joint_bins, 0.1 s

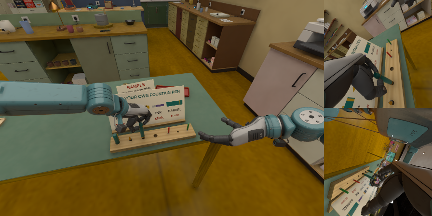R joints 28 85 -39 125 146 -33 -154, 414 -214 159, 76 48 -44, -53 85 0, 96, tips 15 -12 123, 21 104 125, 4 106 126. L joints 103 31 -111 104 70 -39 36, 496 42 95, -1 1 -100, -65 76 1, 10, tips 18 -29 106, 17 -65 108, 7 -43 74. Torso joints 319. Base. Head -6 43. Camera 146 -8 520, 73 -7 -68, -10 -99 0

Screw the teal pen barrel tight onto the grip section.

128 128 128 128 127 128 129 254 128 128 128 128 128 128 128 128 128 124 123 133 134 108 102 171 26 128 128 128 128 128 128 128 128 128 128 128 128 128 128 128
